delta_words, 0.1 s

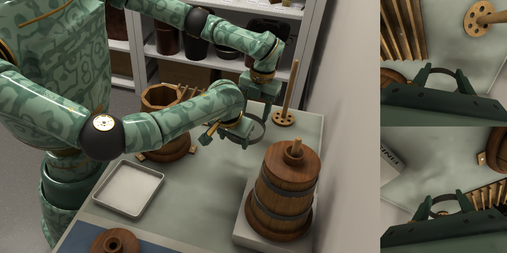R 118 720 705, 20 93 30, -83 0 56, 59. L 186 718 810, -6 99 -10, 84 0 -54, 60. Base. Camera 796, 0 69 72, 100 0 0

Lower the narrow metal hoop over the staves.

R left 17 up 41 away 6 tipaway 1 close 1 L left 24 up 41 near 4 tipnear 1 cw 1 tipleft 1 close 1 B500500500
